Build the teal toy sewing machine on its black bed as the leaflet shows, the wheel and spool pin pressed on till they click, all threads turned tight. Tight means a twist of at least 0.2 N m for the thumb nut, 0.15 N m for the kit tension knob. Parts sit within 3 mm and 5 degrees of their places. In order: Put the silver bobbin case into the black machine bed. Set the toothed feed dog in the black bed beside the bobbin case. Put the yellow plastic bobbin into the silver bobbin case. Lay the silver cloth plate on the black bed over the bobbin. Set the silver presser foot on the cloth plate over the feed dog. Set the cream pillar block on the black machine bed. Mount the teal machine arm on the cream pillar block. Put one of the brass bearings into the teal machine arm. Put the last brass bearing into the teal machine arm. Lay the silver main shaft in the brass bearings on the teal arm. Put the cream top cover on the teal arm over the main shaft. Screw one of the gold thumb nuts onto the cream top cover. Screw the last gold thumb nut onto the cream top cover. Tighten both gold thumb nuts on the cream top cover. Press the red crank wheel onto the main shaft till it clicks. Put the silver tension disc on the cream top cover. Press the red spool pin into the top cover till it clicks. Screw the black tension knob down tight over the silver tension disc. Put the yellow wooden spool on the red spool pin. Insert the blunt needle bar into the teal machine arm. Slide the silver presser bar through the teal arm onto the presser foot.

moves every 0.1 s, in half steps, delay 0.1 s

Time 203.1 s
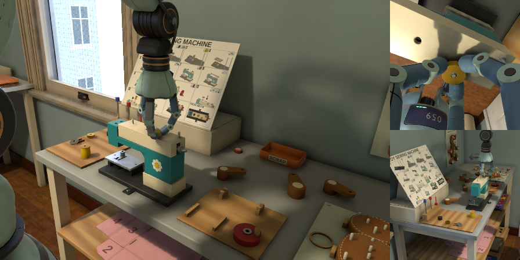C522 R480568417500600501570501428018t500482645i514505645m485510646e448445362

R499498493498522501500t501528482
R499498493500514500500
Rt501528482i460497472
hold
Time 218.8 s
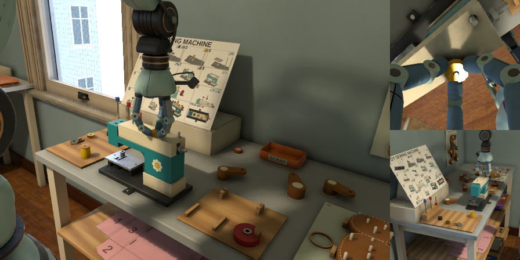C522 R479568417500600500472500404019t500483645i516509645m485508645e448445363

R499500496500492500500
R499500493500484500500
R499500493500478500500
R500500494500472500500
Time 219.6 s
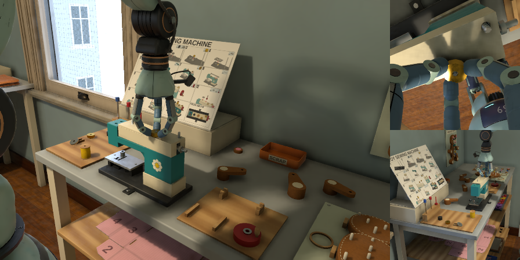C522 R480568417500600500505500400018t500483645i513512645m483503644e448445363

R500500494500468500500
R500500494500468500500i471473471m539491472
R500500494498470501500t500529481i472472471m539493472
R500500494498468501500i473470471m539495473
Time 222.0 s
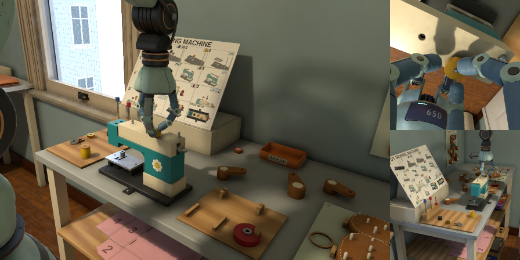C522 R479566417500600500573500432039t500465647i518509644m478514646e447444362

R503488500t500508499i505505502m500499500
R501486502t500529498i505503502
R500488500m495503502
Rt500509498
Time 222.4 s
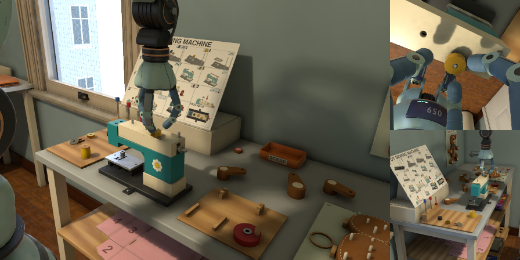C522 R480563417499600500573500432037t500471647i522513647m478512646e446444360

R500498500
hold
hold
R498492501500498500500t500494500i506503500m494504500
R495484504500494500500t500482500i516509500m484510500
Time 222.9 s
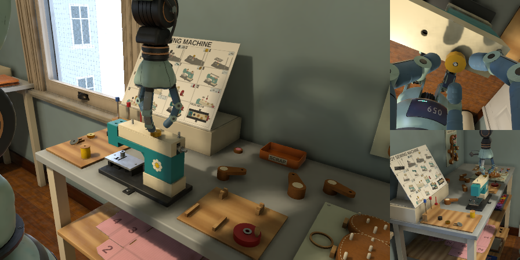C522 R479562417499600500574500432039t500472646i524514647m476513647e446444360

R489484509500492500500t500472500i525514500m475515500
R479488515500490500500t500476500i522513500m478513500
R470494523500488500500
R465498527500488500500
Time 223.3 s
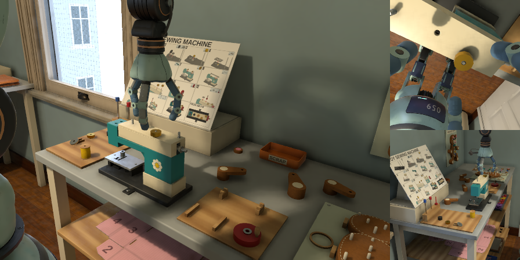C522 R475560420500600500578500438095t500444647i548528647m452528647e444443359

R460500531498488501500t500498500
R457500533498486501500
R458500530500486500500
R458500530500486500500
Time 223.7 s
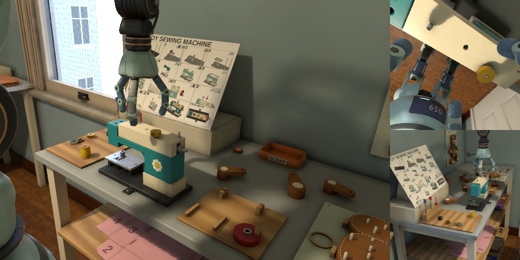C522 R466560427500600499584500446100t500442647i550529647m450529647e443444362

R456504532501486502500
R459510532501484502500
R463518528501482502500
R468528524500482500500
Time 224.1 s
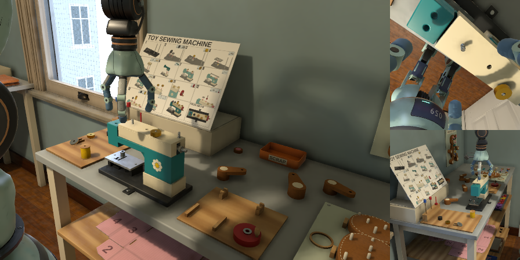C522 R458562433500600499590500457100t500442647i550529647m450529647e442445367

R477534516500484500500
R486536512501486502500
R494532505501488502500
R498526501500492500500
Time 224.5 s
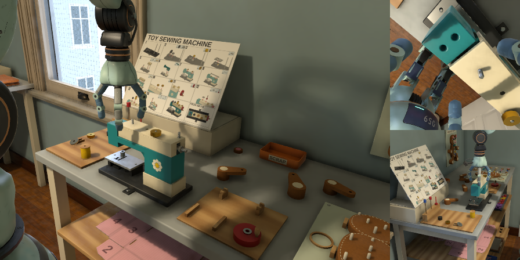C522 R454570436499600499595500468100t500442647i550529647m450529647e442448373

R500520500500496500500
R498514501
R500508500
hold
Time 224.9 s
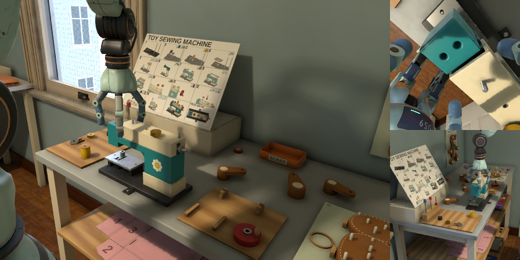C522 R454572436499600499595500468100t500442647i550529647m450529647e443449375

hold
R500500500
hold
R497500497500498500500
R494500492
R492500491
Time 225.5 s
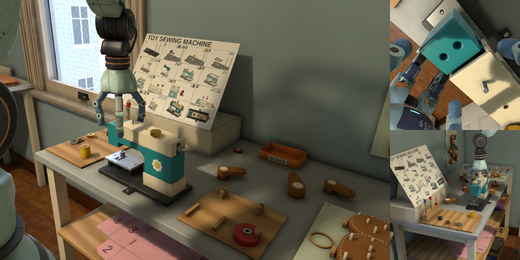C522 R453572435499600499595500469100t500442647i550529647m450529647e443449374

R494500490
hold
R499500498
Ri497499500
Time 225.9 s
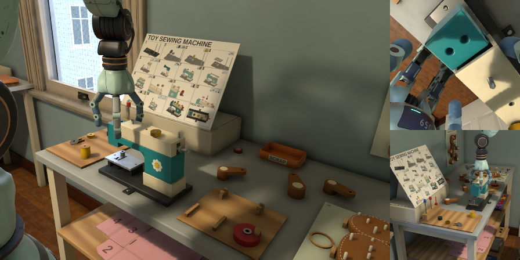C522 R453572434499600499595500469101t500442647i552530647m450529647e442449374

hold
R499500498i496499500
R496500495
R495500494
Ri495498500
Ri493497500
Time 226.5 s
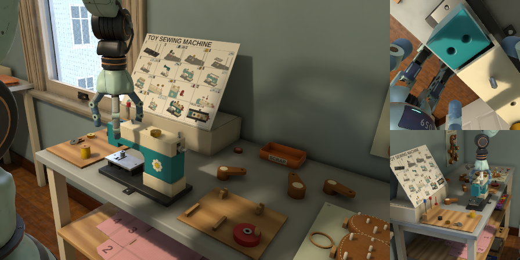C522 R452572434499600499595500469102t500442647i554530646m450529647e442448373

hold
Ri492497500
R499500496i491496500
R496500493
R494500492i490496500
R494498492i489496500
Ri487495501
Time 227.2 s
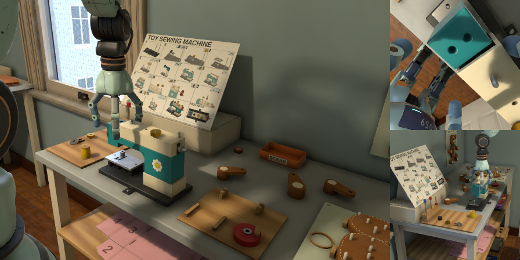C522 R452573433499600499595500469103t500442647i555531646m450529647e442448373

hold
Ri485494501
Ri484494500
R496500493i483494500
Ri482494500
Ri482493500
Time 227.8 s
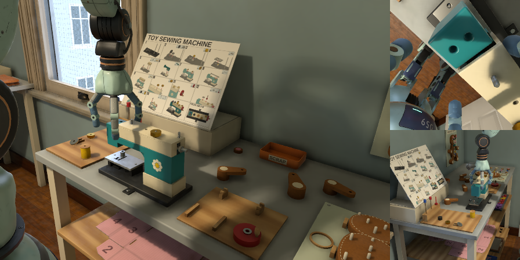C522 R452572433499600500595501470103t500442647i555530646m450529647e442448372

Ri481493500
Ri480493500
Ri479493500
Ri478492500
R499500498i478492499
R504498505i478492499
R505492503i479493499
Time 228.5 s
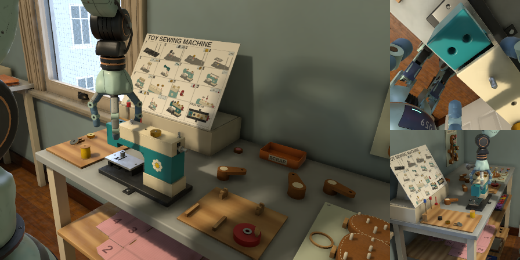C522 R452572434499600500595501470100t500442647i550529647m450529647e442448373

R504484502i481493499
R500476500
R499474498i485495499
R497482497i487495499
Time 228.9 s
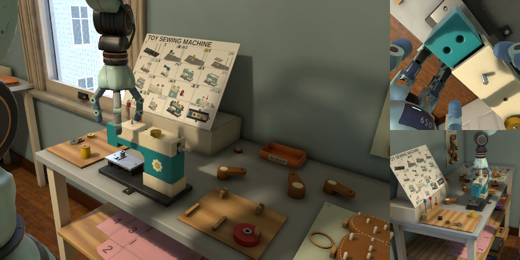C522 R453568435499600499595501469094t500442647i541526647m450529647e442447371

Ri494498499
R500498500i510503501
Ri515505501
Ri513505500
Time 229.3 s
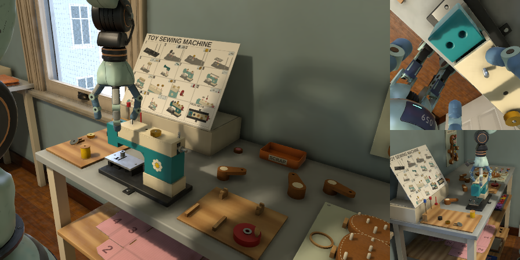C522 R453567435499600499595500469095t500442647i543526647m450529647e442447371

hold
R500490500500492500500t500514500i491494500m510494500
R497472503500474500500i490494500
R489460515500450500500t500511500i490494500m510494500
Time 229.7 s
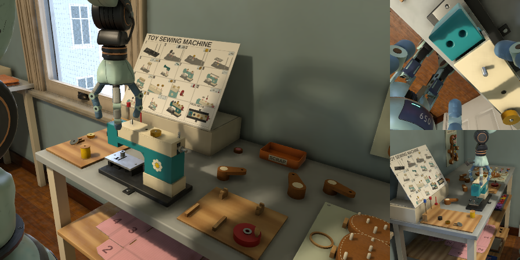C522 R452565435499600499597501477081t500452647i542524647m457525647e441446369

R477462535500426500500t500511500i490494500m510494500
R464482556500414500500t500511500i490494500m510494500
R451506575500414500500t500512500i489494500m511494500
R446524585501418502500t500512500i489493500m511494500
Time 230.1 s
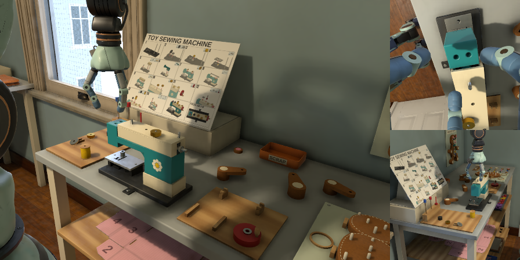C522 R445560446500600499593500536055t500465647i530518647m468518647e439449375

R444532586501420502500t500506500i495497500m506496500
R444534583501420502500t500505500i495497500m505497500
R444534583501418502500t500504499i495497499m504497499
R444536583501418502500t500511496i486492494m513493495
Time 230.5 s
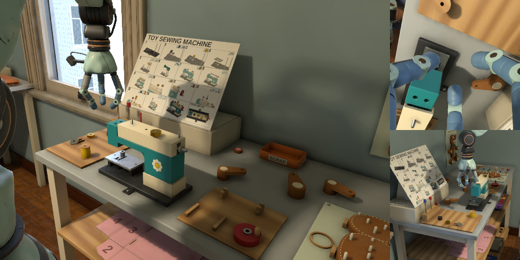C522 R433568464499600499555501584038t500474647i523513647m476514647e435459391

R446534582501420502500t500500499i500499500m502499500
R444536583503418500500t500497501i504502501m498501501
R446536585503418500500
R449544579503414500500i503502501
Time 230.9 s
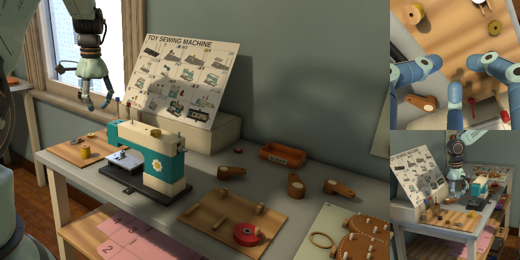C522 R421575482499600499497501600035t500475646i522512646m478512646e429474406

R456558568501410502500
R466574552501412502500
R480588529503426500500
R492586512503448500500
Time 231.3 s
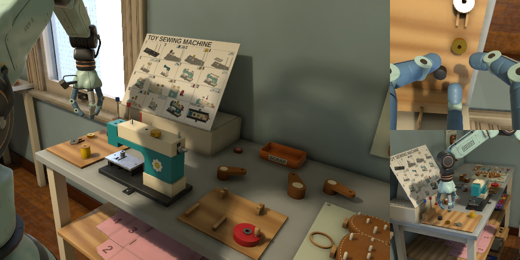C522 R413591494499600499439500579036t500474646i523513647m477513646e424491416

R498564504502478499500
R500538500502494499500
R502516499
hold
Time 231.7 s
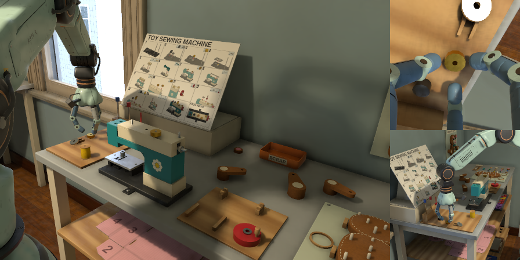C522 R413600494500600499431500572036t500474646i523513647m477513646e424496419

hold
hold
R497512500
R497524500
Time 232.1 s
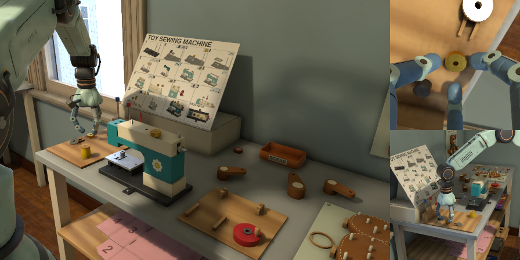C522 R413601494500600500431500572036t500474646i523513647m477513646e424496419

R499526498
R500520500
R500512500
hold
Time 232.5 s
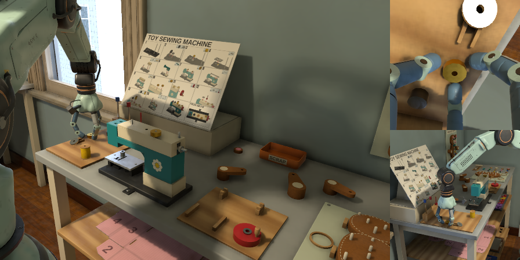C522 R413605494500600500431500572036t500474646i523513646m477513646e423499420

hold
R500498500t500505500i496498500m504498500
R500496500
R500496500t500505500i496498500m504498500
Rt500504500i496498500m504498500
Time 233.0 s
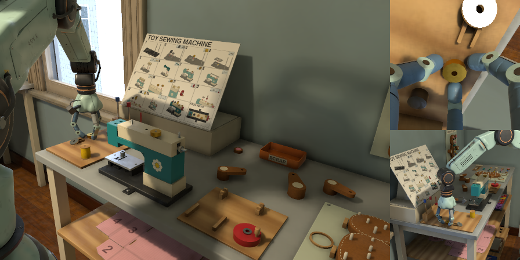C522 R413605494500600500431500572029t500478646i520511646m480511646e423499420

Rt500502499i497499499m503499499
Rt500509497i489494495m511494495
Rt500516492i480488488m520488488
R500498500t500520490i475485484m525485484
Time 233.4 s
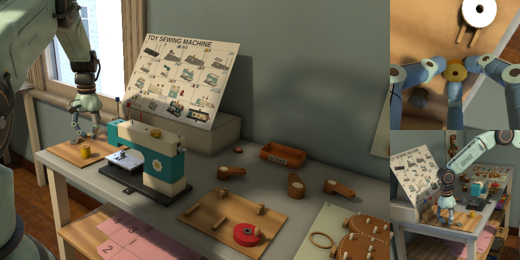C522 R413605494500600500431500572021t500482646i516509646m483510646e423498420

R500490500t500519490
R500482500i477488486
R500478500
R500478500
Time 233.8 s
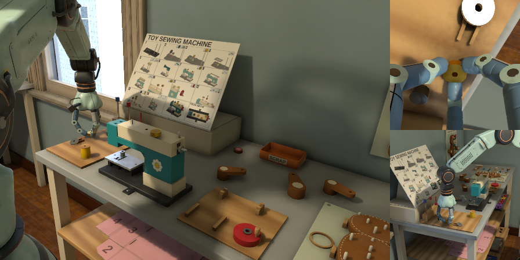C522 R413602494500600500431500572019t500483646i515508645m484509646e424497419

R500484500
hold
hold
hold
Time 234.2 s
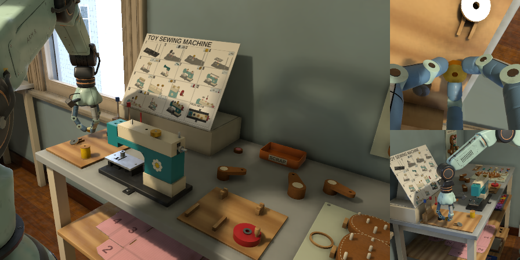C522 R413600494500600500431500572019t500483646i515508645m484509646e424495418

R500476500
R502450499500498500500
R509424489498484501500
R522414479498470501500
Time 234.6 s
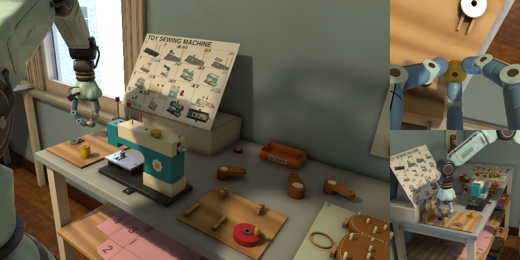C522 R414590493499600499427500569019t500483646i515508645m484509646e424490416

R542420463501464502500
R557434444498462501500
R568452432498464501500
R571466432498468501500
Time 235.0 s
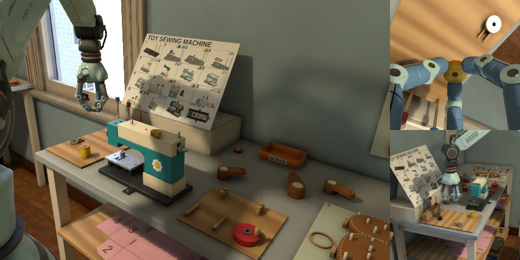C522 R425576482498600500412499547019t500483646i515508645m484509646e431473405

R574472430500468500500
R575474427500468500500
R576472426499468498500
R574472430499468498500
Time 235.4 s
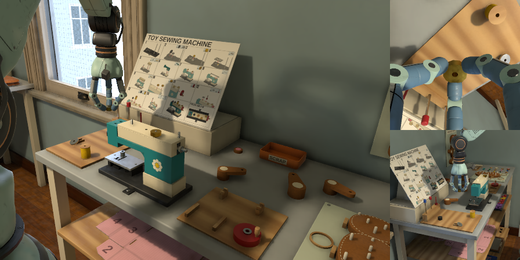C522 R441569467498600500403498524019t500483646i515508645m484509646e439461393

R574472430498468501500
R575472427498468501500
R576472426500466500500i477489487m525486484
R576474429500466497500
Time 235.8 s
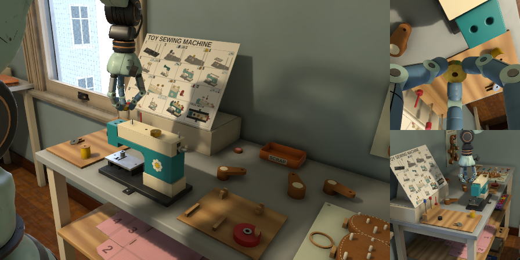C522 R457563451497600500400497500019t500483645i515508645m484509646e444453380

R576474429499468498500
R573472428499468498500
R573472428500468500500
R573472428500468500500t500518490i478489486m523486485
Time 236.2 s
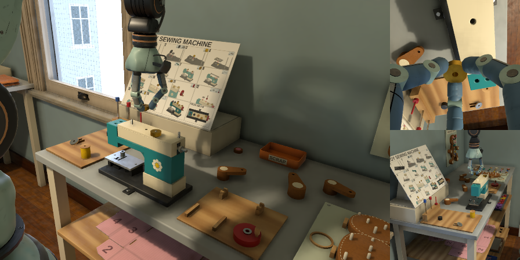C522 R476557433497600501404497473019t500483645i515509646m484509646e447447368

R576472429500466497500
R573480431500466497500
R567504436500462497500
R556532445500460497500i478489486m525486484
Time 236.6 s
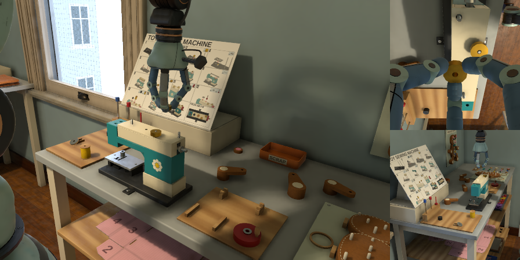C522 R491555419498600502415499448019t500483645i515509645m483509646e448444360

R536548468499470498500
R514548488499482498500
R502528499
hold
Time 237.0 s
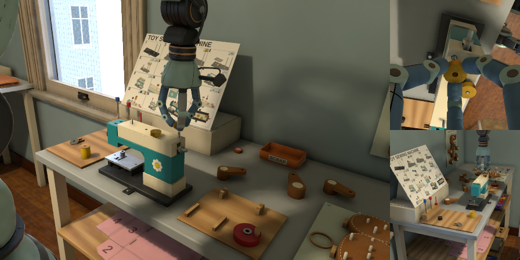C522 R494563416498600501421499438019t500483645i515509645m483509646e452446363

hold
hold
R503506503
R503514503
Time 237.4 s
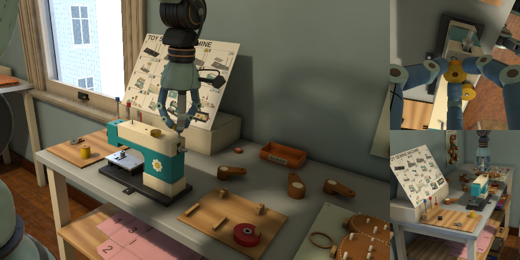C522 R494564416499600501421500439019t500483645i515509645m483509646e452446363

R501518502
R500518500
R500512500
hold
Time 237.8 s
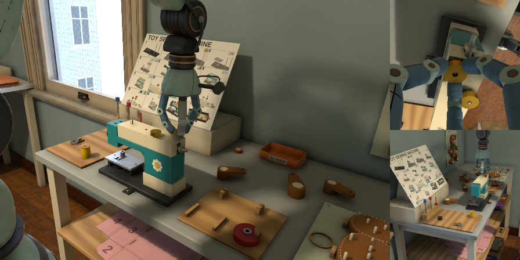C522 R494567417499600501421500439019t500483645i515509645m483509646e453447365

hold
R498504501500508500500
R498504501500524500500
R500502500500562500500
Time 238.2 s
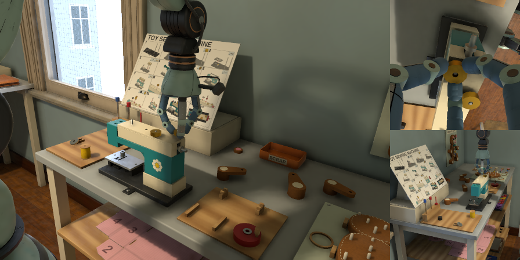C522 R494567417499600501416500445019t500484645i515509645m484510645e453447365

R500502500498600501500
R498504501500618503500
R498504501500618503500t499518490i476489485
R498502501498620501500
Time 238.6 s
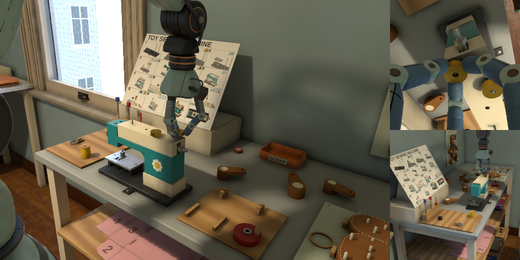C522 R494567416499600501402498522019t500484645i515508645m484510645e453447365

R498504501498618501500
R498504501500618500500
R500502503500622500500
R500504503500620503500
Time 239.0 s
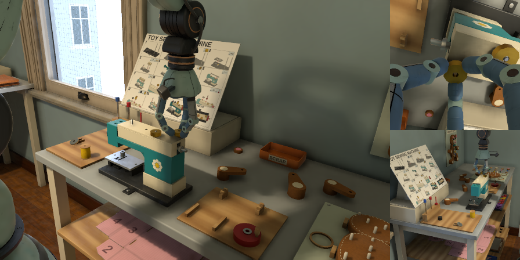C522 R494567416499600501455499589019t500484645i515508645m484510645e453447364

R500504503500620503500t499518490i476490485m524484483
R500502503498620501500
R501504502498618501500
R501504502501620502500
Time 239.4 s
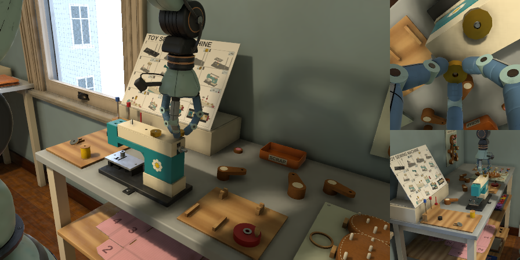C522 R493567417499600501540500592019t500484645i515509645m484509645e453447365

R501502502501620502500
R501504502498620501500
R501504502498622501500
R503502500500620503500
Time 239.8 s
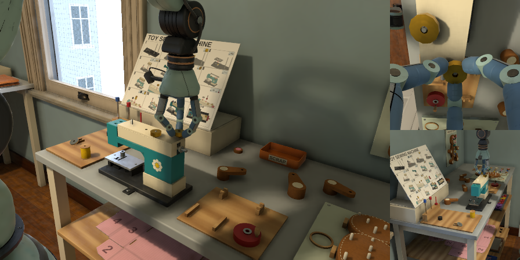C522 R493567417499600501596501527019t500483645i515509645m484509645e453447365

R503504500501620502500
R503504500498620501500
R502502499498620501500t499518490i477490486m525486484
R502504499498620501500
